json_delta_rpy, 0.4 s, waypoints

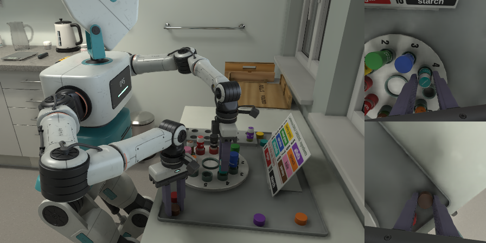R 363 -251 21, 0 0 -100, -77 -64 0, 32. L 505 -81 77, -1 0 -100, 17 -98 0, 35. Base. Camera 490 -912 642, -13 89 -44, 99 14 -1

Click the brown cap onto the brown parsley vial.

{"right": {"position": {"x": 1.3, "y": 14.0, "z": 48.3}, "rotation": {"roll": 0.0, "pitch": -0.1, "yaw": 0.0}, "grip": 0.00}, "left": {"position": {"x": 3.8, "y": 10.6, "z": 45.4}, "grip": 0.32}}
